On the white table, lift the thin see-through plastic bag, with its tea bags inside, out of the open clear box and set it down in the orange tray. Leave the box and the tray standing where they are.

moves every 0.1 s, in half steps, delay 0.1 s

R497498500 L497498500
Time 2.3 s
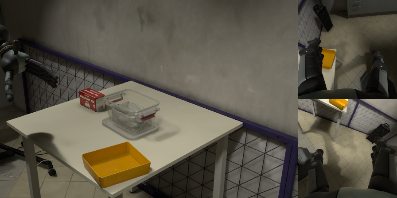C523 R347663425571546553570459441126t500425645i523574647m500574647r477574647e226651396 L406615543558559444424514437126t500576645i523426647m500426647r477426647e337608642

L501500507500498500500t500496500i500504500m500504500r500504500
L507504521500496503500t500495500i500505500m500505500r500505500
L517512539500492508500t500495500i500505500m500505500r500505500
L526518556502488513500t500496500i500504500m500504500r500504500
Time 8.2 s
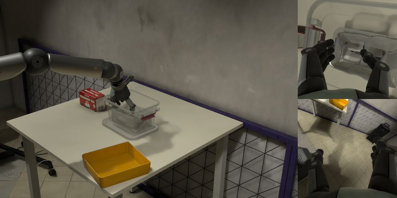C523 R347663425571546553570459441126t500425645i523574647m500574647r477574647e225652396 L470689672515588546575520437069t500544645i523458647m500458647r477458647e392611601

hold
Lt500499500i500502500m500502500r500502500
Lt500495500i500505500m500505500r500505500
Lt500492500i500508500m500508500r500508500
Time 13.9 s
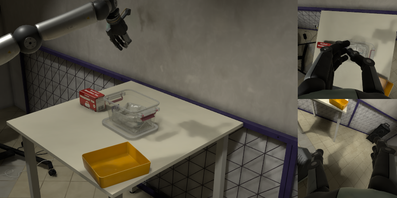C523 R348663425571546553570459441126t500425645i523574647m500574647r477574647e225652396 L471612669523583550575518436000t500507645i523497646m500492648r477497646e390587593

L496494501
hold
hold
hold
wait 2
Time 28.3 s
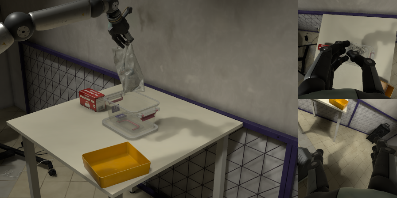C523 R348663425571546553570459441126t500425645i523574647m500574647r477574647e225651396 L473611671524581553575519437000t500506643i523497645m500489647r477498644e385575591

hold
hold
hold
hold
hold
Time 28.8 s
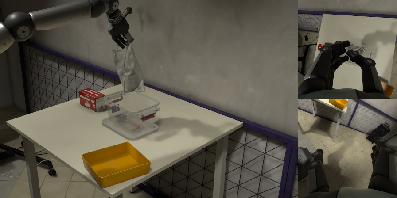C523 R348663425571546553570459441126t500425645i523574647m500574647r477574647e225651396 L473611671524581553575519437000t500506643i523497645m500489647r477498644e385575591

hold
hold
hold
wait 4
L496496490
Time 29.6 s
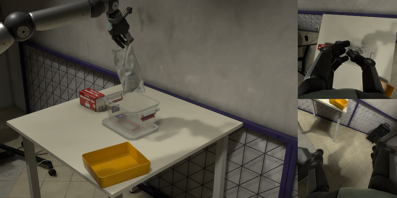C523 R348663425571546553570459441126t500425645i523574647m500574647r477574647e225651396 L473611671524581553575519437000t500505643i523497645m500489647r477498644e385575591

L493496479499502499500
L488496461
L487496445496502499500
L486496425494504497500
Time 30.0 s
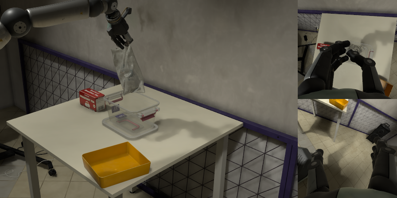C523 R348663426571546553570459441126t500425645i523574647m500574647r477574647e225651396 L472611665525582552575518436000t500505643i523497645m500489647r477498644e382566585

L483498414493504496500
L481498405490506496500
L480498403487506496500e455452486
L482502401487506496500e454466519
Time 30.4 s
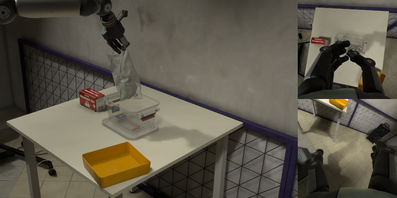C523 R347663425571546553570459441126t500425645i523574647m500574647r477574647e225651396 L469611646529584546573512432000t500505643i523497645m500489647r477498644e372554578

L480504397486506495500e455476537
L478506394486508495500e457482539
L479508396486508495500e464490540
L479514396486508495500e474502547
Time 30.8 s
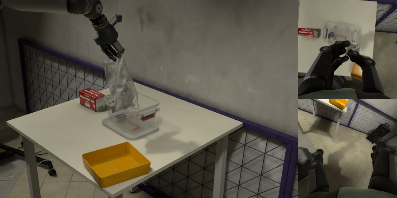C523 R348663426571546553570459441126t500425645i523574647m500574647r477574647e226651396 L466613623535586536569502428000t500505643i523498645m500489648r477498644e362549587

L480520397486508495500e482516555
L482528401486508495500e494528561
L483536403483508495500e505542564
L482548410484508496500e513550558
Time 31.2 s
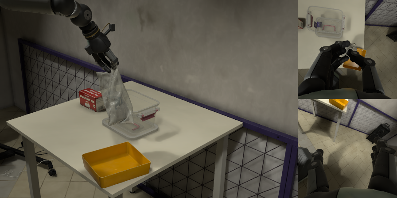C523 R347662425571546553570459441126t500425645i523574647m500574647r477574647e226651396 L463618601542587525564491424000t500505643i523498645m500489648r477498644e359554600

L483562414486508495500e516548546
L488574429487508493500
L489584442489508494500
L491588461490506496500
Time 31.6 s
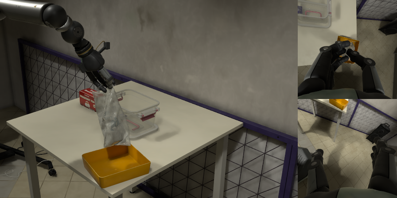C523 R348663425571546553570459441126t500425645i523574647m500574647r477574647e226652396 L460633583547587514559481422000t500505643i523498645m500489648r477498644e362564610

L493588476490506496500
L496586487491504497500
L497580494494504497500
L501576493496502499500
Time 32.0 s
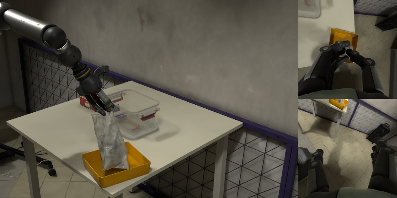C523 R347663426571546553570459441126t500425645i523574647m500574647r477574647e226652396 L460653578549587507556475421000t500505643i523498645m500489648r477498644e365574616

L507572487
L513572484499500499500
L514570483
L513568484
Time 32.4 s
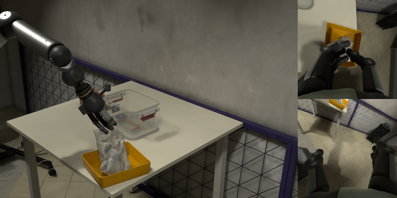C523 R348663425571546553570459441126t500425645i523574647m500574647r477574647e226652396 L462669575550587505555473421000t500505643i523498645m500489648r477498644e372582615

L511568486
L508560489
L503548491
L499534496
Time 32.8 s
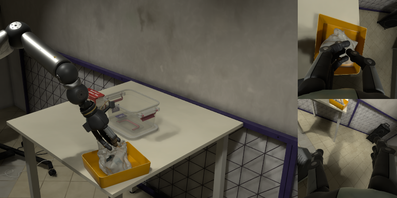C523 R348663425571546553570459441126t500425645i523574647m500574647r477574647e226652396 L465683572550587505555473421000t500505643i523498645m500489648r477498644e378591614

L497524500
L497510500
hold
hold
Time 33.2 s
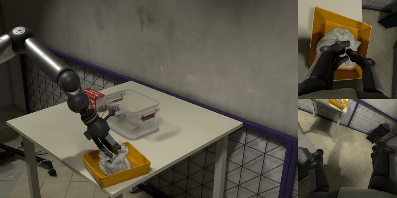C523 R348663425571546553570459441126t500425645i523574647m500574647r477574647e225652396 L465688572550587505555473421000t500505643i523498645m500489648r477498644e379593614

hold
hold
hold
L499496501
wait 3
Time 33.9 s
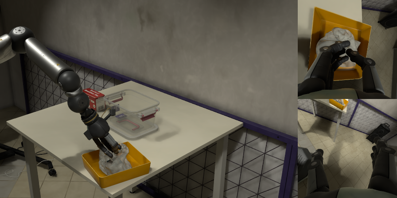C523 R348663425571546553570459441126t500425645i523574647m500574647r477574647e226652396 L465688572550587505555473421000t500505643i523498645m500489648r477498644e379593614

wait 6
Lt500499499i500496501m500505498r500496501
Lt500508501i500489502m500498499r500488502
Lt500514502i500485502m500493499r500485502
Lt500515502i500488501m500492499r500487501
Lt500509501m500494500
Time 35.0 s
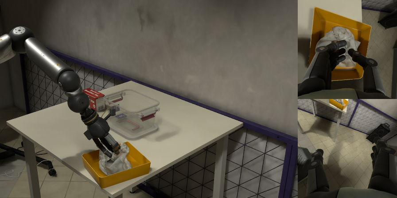C523 R348663425571546553570459441126t500425645i523574647m500574647r477574647e226652396 L465688572550587505555473421014t500516645i523485647m500484646r477485646e379593614

Lr500497500
hold
L499494501t500502500i500498500m500498500r500498500
L497476500t500503500i500497500m500497500r500497500
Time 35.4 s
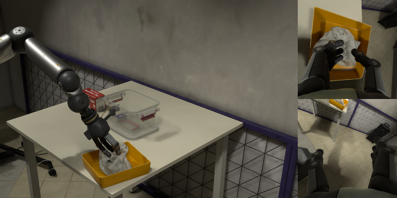C523 R348663425571546553570459441126t500425645i523574647m500574647r477574647e226652396 L465688572550587505555473421020t500519645i523482647m500482646r477482646e379593614

L496454499t500502500i500498500m500498500r500498500
L492432500t500505500i500496500m500496500r500496500
L489418500t500502500i500498500m500498500r500498500
L486408500t500505500i500495500m500496500r500495500
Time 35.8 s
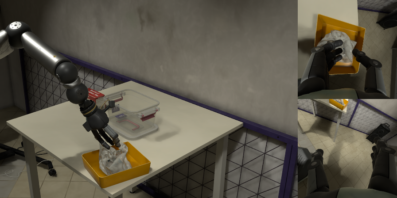C523 R347663425571546553570459441126t500425645i523574647m500574647r477574647e225652396 L464675572550586505555473421028t500523645i523478647m500478647r477478646e375586614

L482404499t500502500i500498500m500498500r500498500
L480410500t500505500i500496500m500496500r500496500
L482420499t500502500i500499500m500498500r500499500
L484438499t500505500i500496500m500495500r500496500
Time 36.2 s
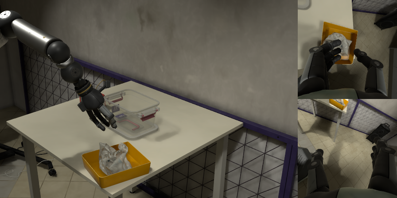C523 R347663425571546553570459441126t500425645i523574647m500574647r477574647e226652396 L461656572550586505555472421035t500527645i523475647m500475647r477475646e369576614

L489458500t500507500i500493500m500493500r500493500
L493478499t500507500i500493500m500493500r500493500
Lr500495500
hold
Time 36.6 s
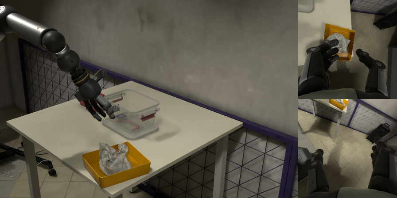C523 R348663425571546553570459441126t500425645i523574647m500574647r477574647e226652396 L459650572550587505555473421048t500534645i523468647m500468647r477468647e367574614

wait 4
L497500500
hold
hold
hold
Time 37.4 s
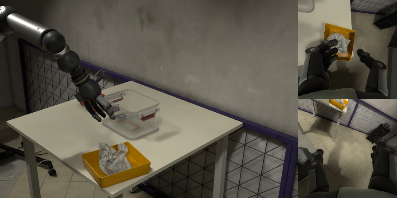C523 R348663425571546553570459441126t500425645i523574647m500574647r477574647e226652396 L460651572550587505555473421050t500534645i523468647m500467647r477468647e367574614

hold
hold
hold
hold
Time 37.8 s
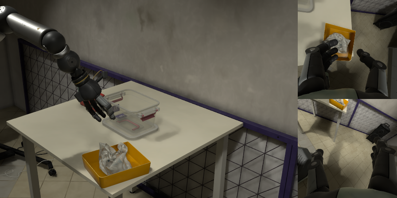C523 R347663425571546553570459441126t500425645i523574647m500574647r477574647e226652396 L459651572550587505555473421050t500534645i523468647m500467647r477468647e367574614

hold
hold
hold
hold
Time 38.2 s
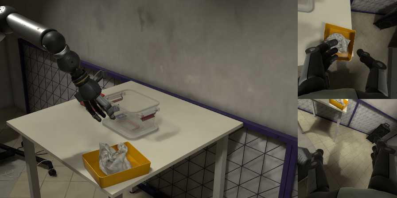C523 R348663425571546553570459441126t500425645i523574647m500574647r477574647e226652396 L459651572550587505555473421050t500534645i523468647m500467647r477468647e367574614

done
